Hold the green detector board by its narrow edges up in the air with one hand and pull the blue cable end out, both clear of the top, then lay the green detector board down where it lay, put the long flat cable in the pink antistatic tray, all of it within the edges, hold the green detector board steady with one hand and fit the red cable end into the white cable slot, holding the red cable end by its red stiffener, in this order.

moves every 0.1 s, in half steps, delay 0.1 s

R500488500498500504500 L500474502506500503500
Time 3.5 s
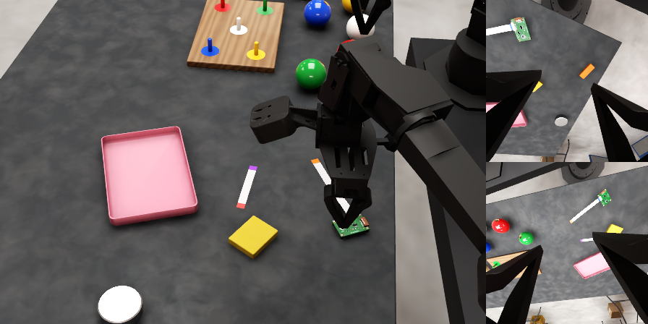C544 R543627456502600501493501400066 L533653388501600498492498400066

R500494496498504502500 L497472506510502505500
R501502488498510500500 L497470512513506509500
R500514478496526498500 L491482527520516518500
R502528464497542494500 L481494542527524527500
R501544452495558491500 L477510560532534538500
R498556443493570491487 L476526574537542544500
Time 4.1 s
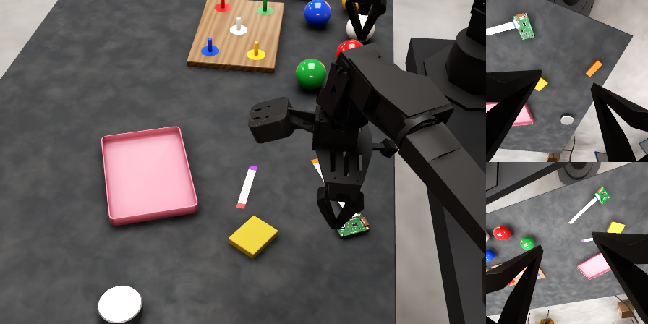C544 R543629454503600500480501402066 L530656391496600503486502401066

R497568437491576491500 L479532578539550549500
R493578437489580491474 L483532579542556553500
R495586437489580491500 L494524570542558553500
R495592437487582491500 L507516563541560553500
R499594437487578493500 L524506555541560551500
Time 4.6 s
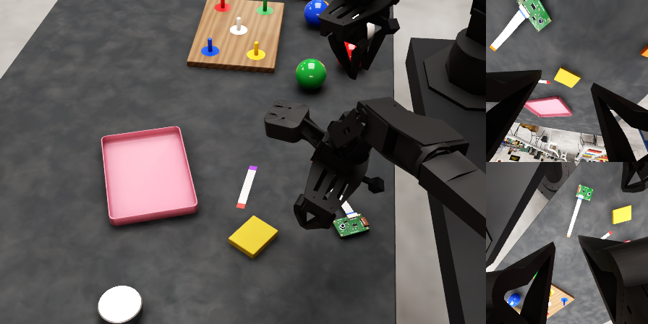C544 R542643443509599492432500426032 L526671404473592528453513413066

R499592439487574494500 L539498549541564549500
R502578446488560497500 L556490542541564547500
R503558458490542499500 L569482532541564545500
R503534472492526501500 L578474523540560543500
L581468513538556538500
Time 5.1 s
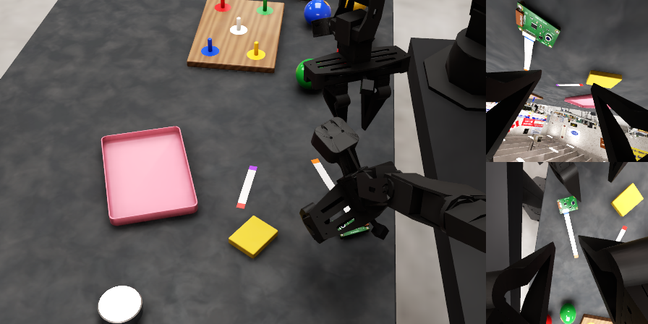C544 R542661433507598482406500466032 L532680411466573560418509443066

R501502490 L573464510533548530500
L562462507528536523500
L532456505521520514500
L519456506
L511456507511506505500
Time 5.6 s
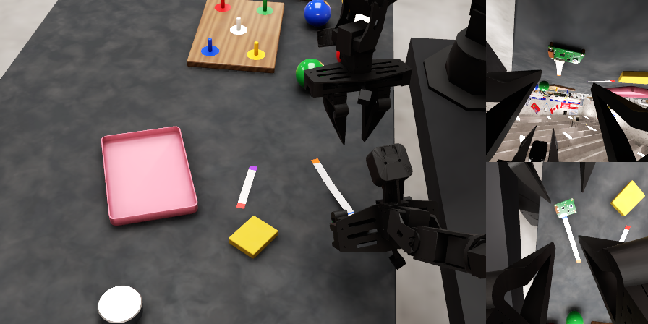C544 R542664432505598480404500472032 L545682412475556579404500470066

hold
hold
hold
hold
hold
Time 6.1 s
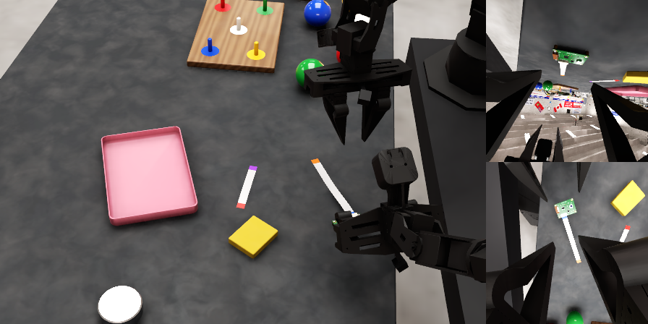C544 R542664432505598480404500472032 L546682412476555580404499472066

hold
L502472514508500501500
L500488518508496497500
L499506526511494495500
L501522530511492493500
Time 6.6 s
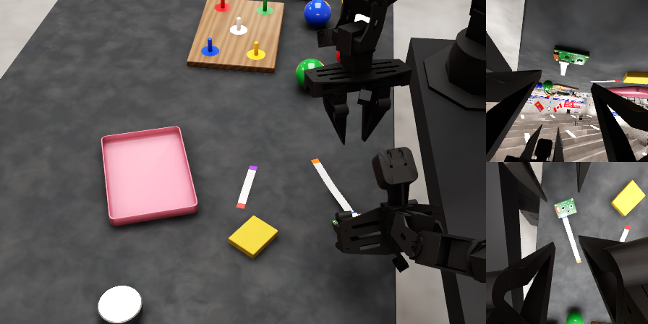C544 R542664432506598480404500472032 L546682412476555580404500472066

L501522530513492493500
L501516528
L499504524
L500494522
hold
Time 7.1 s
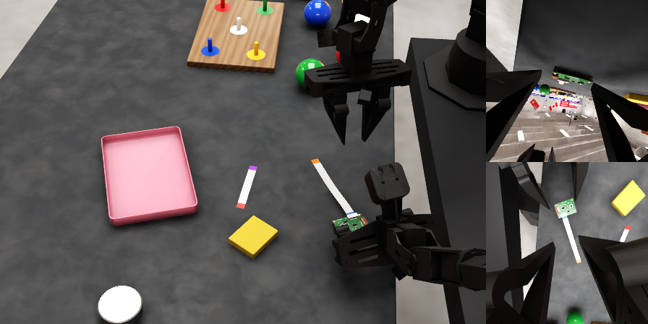C544 R542664432506598480404500472032 L546691414475554580406505467066

hold
hold
hold
L502476516506502503476
hold
hold
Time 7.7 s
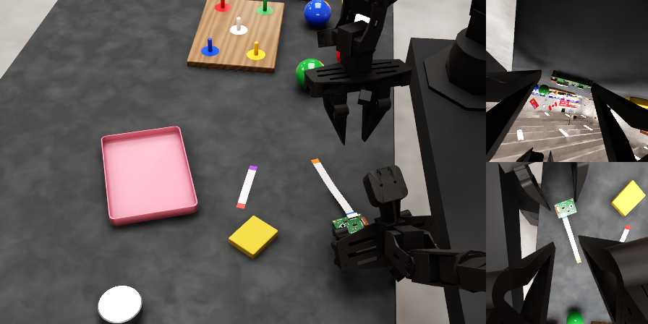C544 R542664432506598480404500472032 L545692414474554580406505467054

hold
R501492492 L498468514508500501500
R497486492500500502500 L491452509508498501500
R495482489502498504500 L487432507512498503490
R491474487506496505500 L487406507514498504500
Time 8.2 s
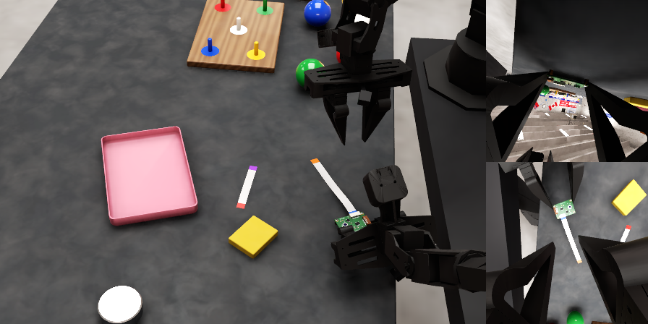C544 R542664432506598481404500472032 L545692414475554580406505467049

R488468483508494505500 L485380506517498506500
R486462480511492505500 L486366502519498506500
R484460480515492506500 L484360500519498506500
R484460480517492506500 L482358500519498506500
R486464480515494506500 L480358502519498508500
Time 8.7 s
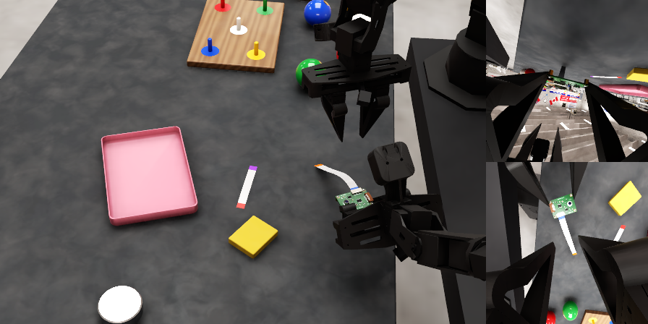C544 R540660430505599489405502468032 L544677414473548584406506467049

R488470485510496505500 L477360506521498508500
R489476487506496505500 L481372508519498508500
L485390508517498506500
R495482491 L489408509
hold
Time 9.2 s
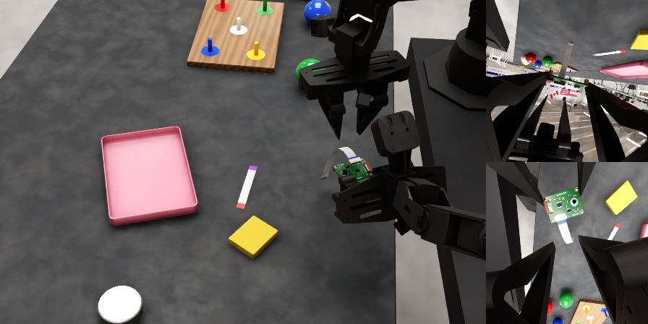C544 R539658429505600497406504466032 L542662414472543586406505466049

hold
hold
hold
hold
hold
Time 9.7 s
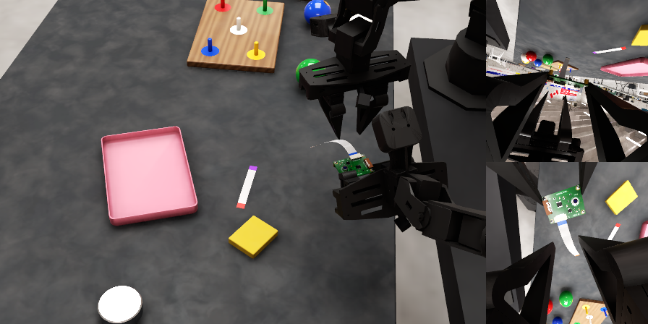C544 R539658429505600497406504466032 L542661414471542586406505466049

hold
hold
hold
hold
hold
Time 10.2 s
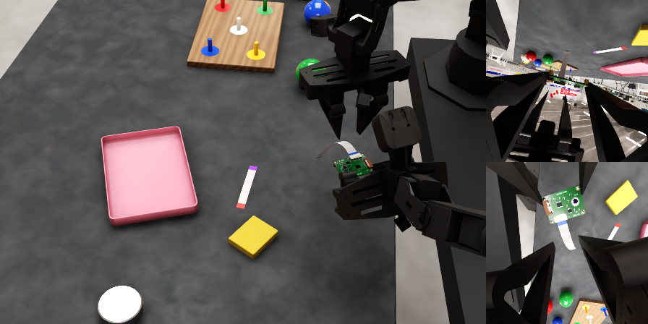C544 R539658429505600497406504466032 L542661414471542586406505466049

hold
hold
hold
hold
R501492490496498502500
R506500487496498500500
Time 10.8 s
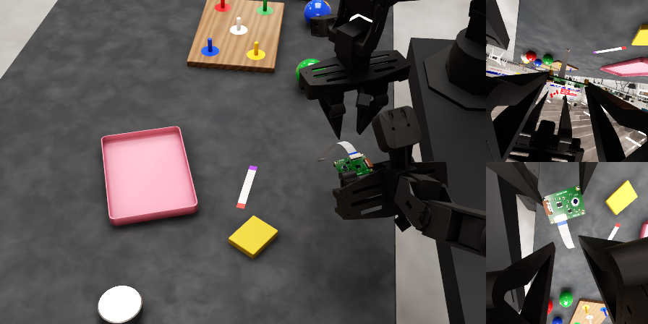C544 R539658429505600497406504466032 L542661414471542586406505466049

R508508483496496500500
R508516479494494497500
R509516477
R506514479496498500500
R502504478
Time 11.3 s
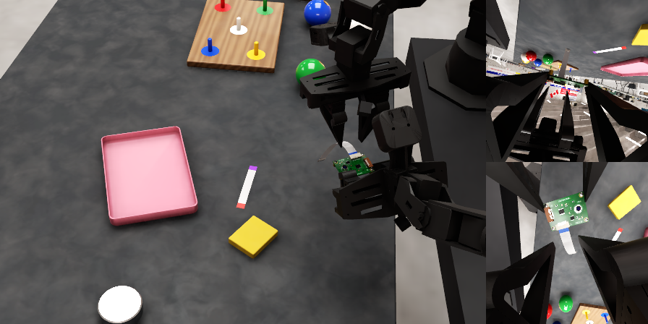C544 R540660427507600496407505464032 L542661414471542586406505466049

R500498480496500504500
R498492482
hold
R497486488
hold
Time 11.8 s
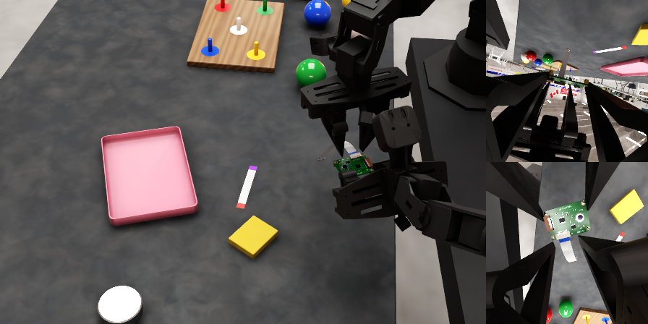C544 R540663425507600495407505464032 L542661414471542586406505466049

hold
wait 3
R497484490496500504476
hold
hold
hold
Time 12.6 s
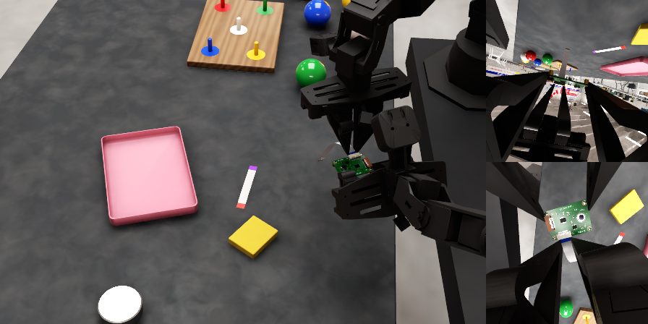C544 R540663425507600495407505464012 L542661414471542586406505466049

R497480492
R492470497493502505500
R489466505
R489464513
R486464521
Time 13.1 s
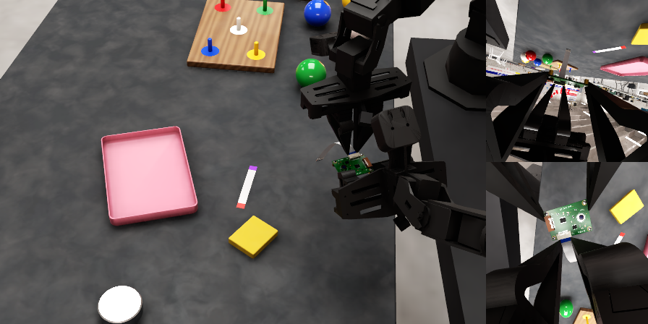C544 R540663425507600495407505464012 L542661414471542586406505466049

R483464528
R480468536
R475470542
R471472547
R470472549 L490454503510498503500
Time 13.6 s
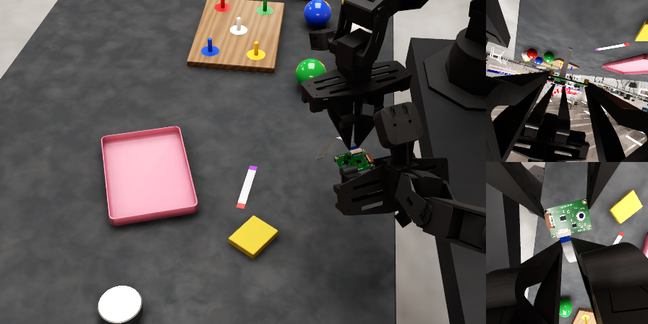C544 R539661429507600494407504464012 L542659415471541587406505466049

R482472534
R494472517 L492452503
R497474510
R495474508
hold
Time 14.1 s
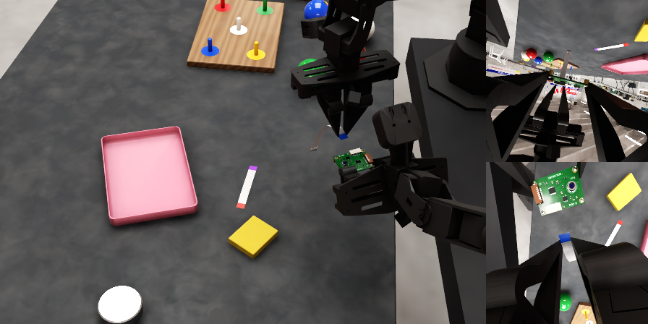C544 R537661433507600494406504465012 L542659415471541587406506466049

hold
hold
hold
hold
hold
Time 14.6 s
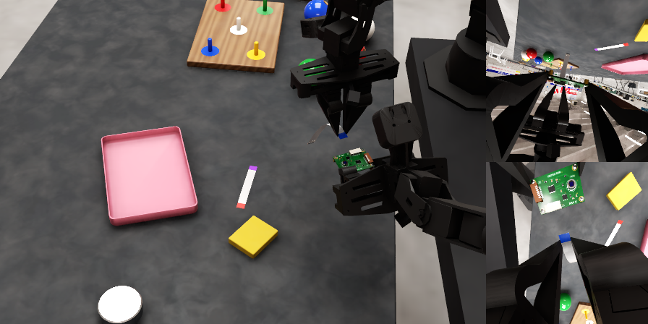C544 R537661433507600494406504465012 L542659415471541587406506466049

hold
hold
R482476502493502505500 L501476506506500503500
R464478502491504507500 L509496509504502500500
R433476505487506511500 L513518509500502500500
R403474507482508514500 L517540510496502500500
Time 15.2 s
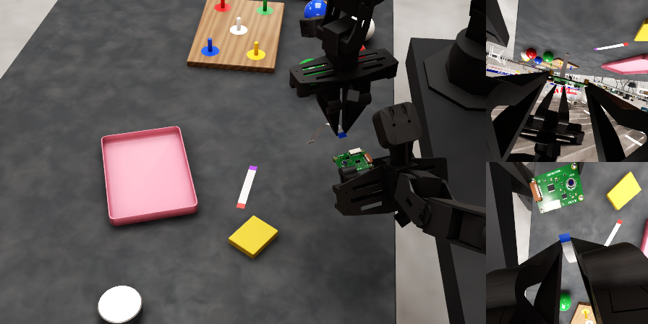C544 R536660433507600494406504465012 L542659415471541587406506466049

R374470514480512518500 L519558510494504499500
R355464520476514519500 L517568508494502497500
R343466523474516521500 L513570509494502497500
R339470523473516523500 L511568509494502497500
R335474518473516525500 L511566509494502497500
